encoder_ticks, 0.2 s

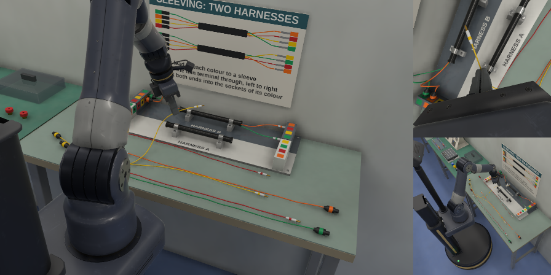R joints -19 37 89 -20 47 -107, 537 100 87, 22 -19 -96, -67 -75 -1, 1. Torso joints 456. Base. Camera -381 -430 691, 76 34 -55, 44 -89 6
1837,2466,3059,1818,2584,832,1,456,0,0,2048

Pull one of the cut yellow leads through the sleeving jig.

1789,2535,2938,1875,2663,900,0,456,0,0,2048
